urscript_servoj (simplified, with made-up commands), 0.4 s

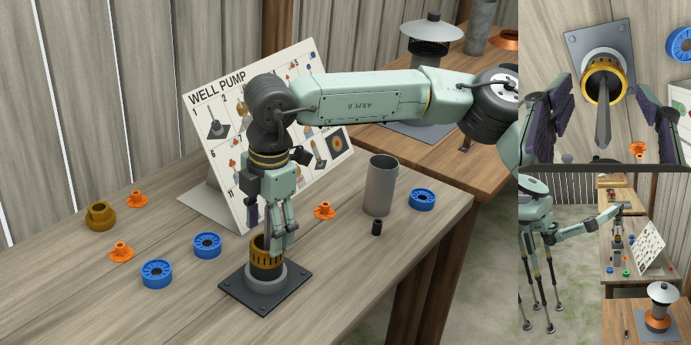R joints 14 114 -92 78 -66 93 158, 741 261 118, 0 0 -100, 100 -6 0, 71. Torso joints 571. Base. Camera 184 761 740, 63 -54 -56, -65 -76 2
servoj([0.2474, 1.9874, -1.6132, 1.3653, -1.1564, 1.6188, 2.7526])
rq_move(103)
set_torso([0.571])
set_base([0.000, 0.000, 0.0000])

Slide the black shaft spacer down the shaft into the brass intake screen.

servoj([0.2370, 2.0909, -1.5494, 1.2381, -1.0814, 1.7554, 2.6867])
rq_move(102)
